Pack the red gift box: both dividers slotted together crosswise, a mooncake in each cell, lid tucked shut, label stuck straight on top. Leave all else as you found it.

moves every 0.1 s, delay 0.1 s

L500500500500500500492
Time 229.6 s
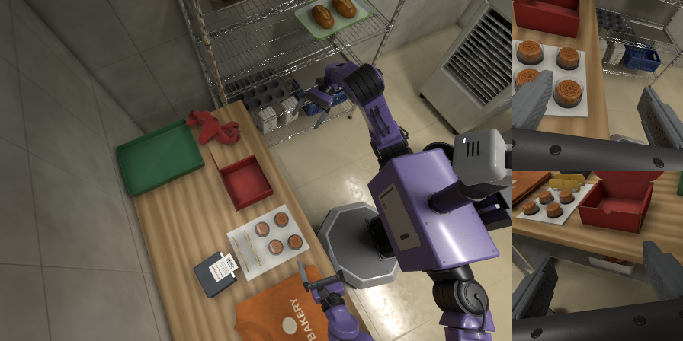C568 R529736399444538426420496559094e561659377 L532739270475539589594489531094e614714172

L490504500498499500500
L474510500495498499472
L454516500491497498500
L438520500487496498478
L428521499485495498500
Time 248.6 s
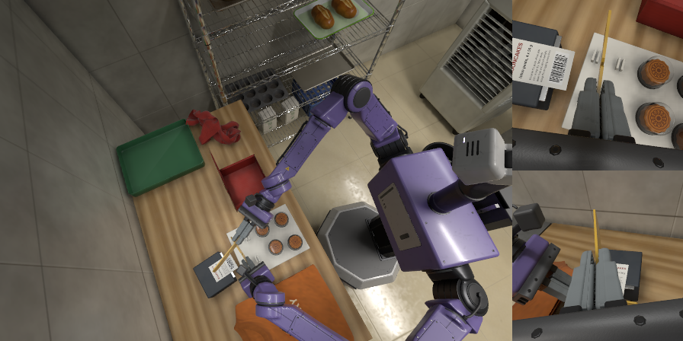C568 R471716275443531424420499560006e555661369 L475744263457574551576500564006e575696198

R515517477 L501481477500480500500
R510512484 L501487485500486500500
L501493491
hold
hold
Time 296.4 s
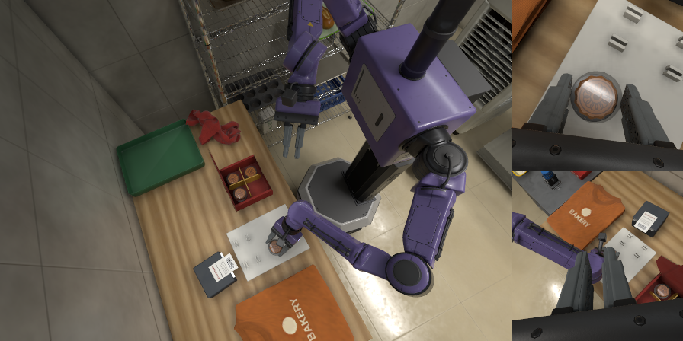C568 R510650319489569428401501516016e527612442 L498759280460582459428500570055e580678255

L480462546501510501500
L475473561501511501500
L473484571501511501500
L474488576501510501500
L478489578500510500500
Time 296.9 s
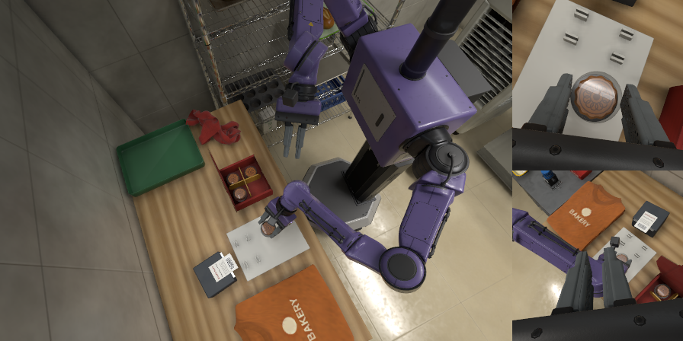C568 R510650320489569428401501516016e527612442 L489748303453582466439498579055e567676262

L481489579500510500500
L485491578499510500500
L487495575499510500500
L491504563499510499500
L494510548499510499500
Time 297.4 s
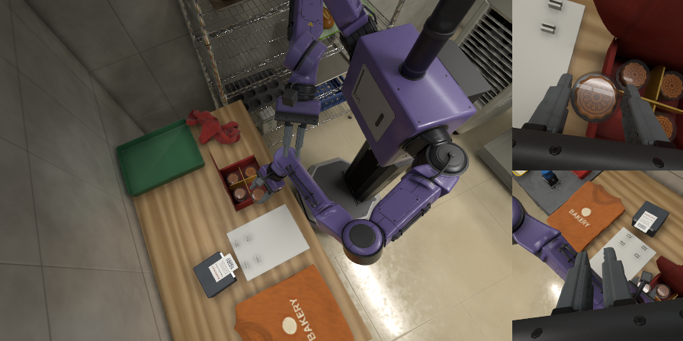C568 R510650320489569428401501516016e527612442 L482745331450582471449499586055e548675279

L497511529
hold
hold
hold
hold
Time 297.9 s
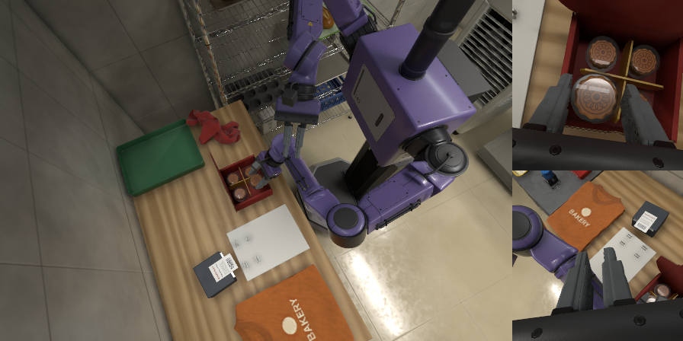C568 R510650320489569428401501516016e527612442 L480748340449582474455500589055e545677284

hold
L501512499
L502524499e501517502
L500532503
L497530508
L494523514
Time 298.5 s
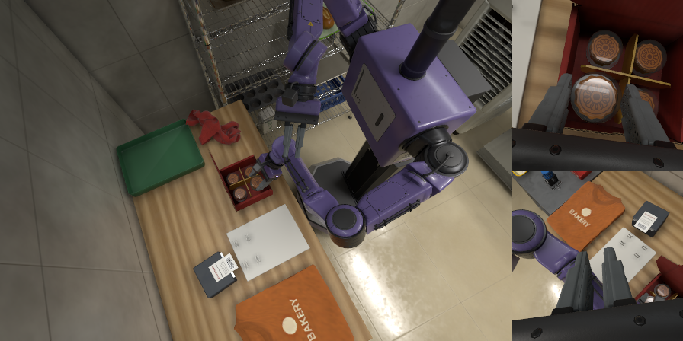C568 R510650320489569428401501516016e527612442 L480755341449582474455500589055e545683285

L494516515
L497508507
L502504497
L504507492
L504513492
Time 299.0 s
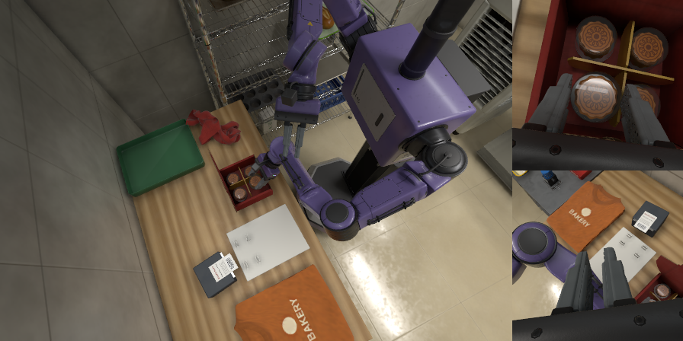C568 R510650320489569428401501516016e527612442 L479761343449582474455500590055e544685288

L502518495
L501518498
L501515500
L501510500500500500503
hold
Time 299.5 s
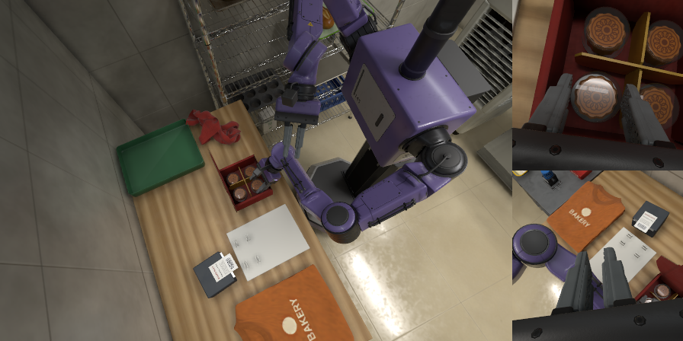C568 R510650320489569428401501516016e527612442 L480768342449582474455500589058e544689288

hold
hold
hold
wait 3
R493506506496493499500 L500484500
R485513513493484497500 L500469500
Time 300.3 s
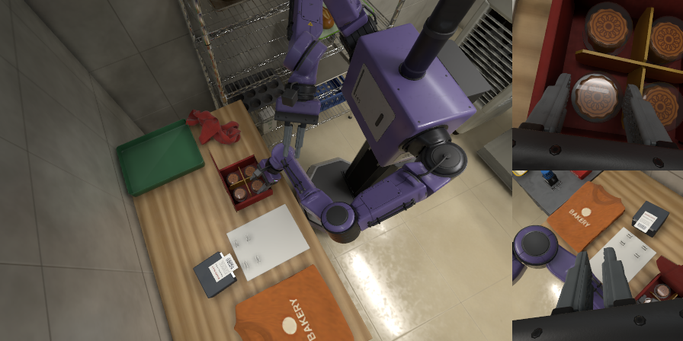C568 R510650320489569428401501516016e526613443 L480768342449582475455500589058e545689288

R477519524489476495500 L499454501504502498500
R471521532487470493503 L499447502508505495494
R467522541487467491500 L498441498516510490500
R464522547489464491500 L498436494523517486493
R461524552492465491503 L496433485525524485500
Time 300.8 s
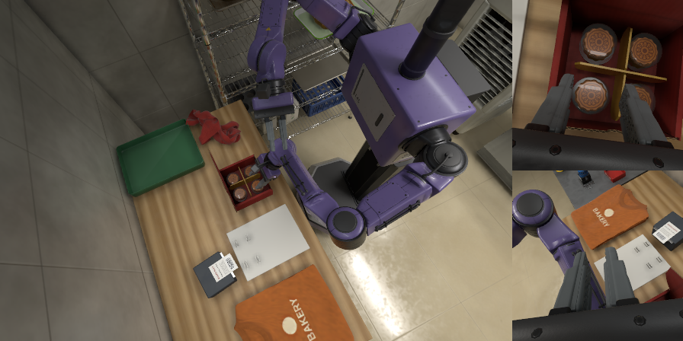C568 R499659332526556421404510475019e506639456 L480747341455589491463490592044e550679277

R458526554495467492505 L492431477522530488493e534486461
R453531554500472494500 L487433470517535493500e529488470
R449535553505477497500 L482436465513539500494
R446540548511484502500 L478441462510542507500
R444545542515490506504 L477447460508543514497
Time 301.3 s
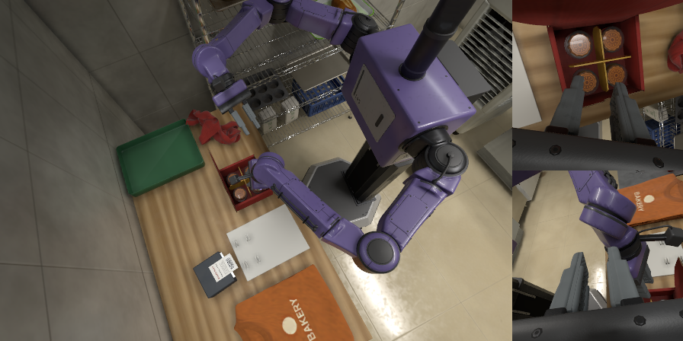C568 R479672353556554438420516442024e500653452 L475721330468590530507470595031e561674265

R443550535518496511500 L476455462507543520500
R442555530519500516500 L476462467506542525500
R441560524520504520500 L476471474506539530500
R441564519520506524500 L477479483507537532500
R444567513520508526500 L480488492507533532500
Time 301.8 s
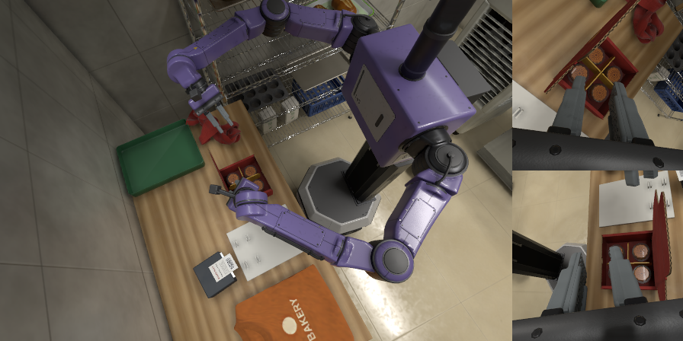C568 R455694364542578454417513445028e499655440 L466706317466575557566477571028e565675263

R450567506518509527500 L483494499507529530500
R462560500514508523500e498508490 L487499503506522525500
R474548496510507518500 L491501505505516519500
R486530496506504512500 L495501504503510512500
hold
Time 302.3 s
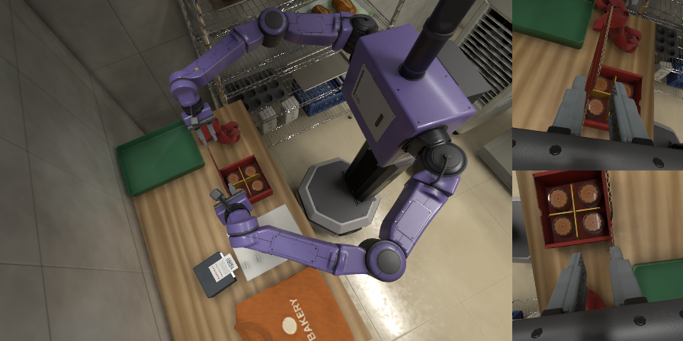C568 R441716365515593466411498454028e498659436 L460704317464559572588497547028e563681265

L500500502
hold
hold
hold
R495501499502500498500 L496508510
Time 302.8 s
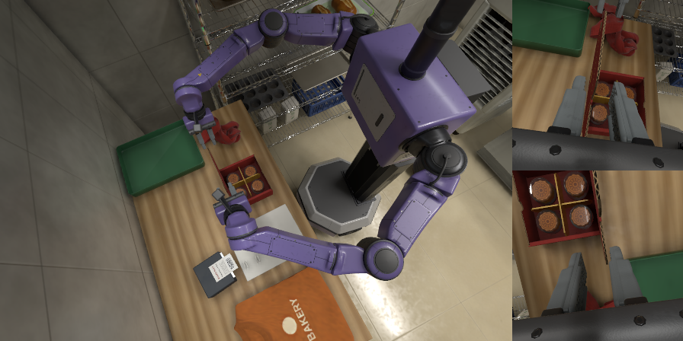C568 R440718364511594467411495455028e498659436 L460705318464557573590500544028e563682265

R492502496502500496500 L491515520
R494512492502500496500 L487521527
R499524489501500497500 L486521527
R504533488 L490516521
R505534489 L495510514
